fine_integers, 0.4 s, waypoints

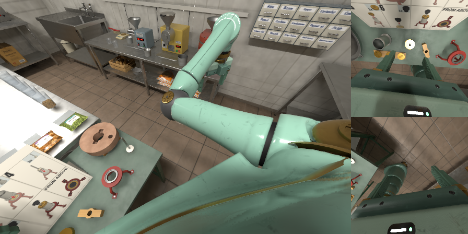R 430 -374 349, 0 0 -100, 0 -100 0, 110. L 234 427 236, 1 1 -100, 47 -89 -1, 72. Base. Camera 101 -33 682, 55 -27 -79, -44 -90 0
43035,-37366,34940,-31410,4,8,11000,23424,42727,23601,-30410,-7504,-120,7210,0,0,0

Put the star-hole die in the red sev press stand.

43033,-37344,34955,-31416,3,0,11000,15987,46018,20358,-29089,-11785,-55,7210,-5,2,4
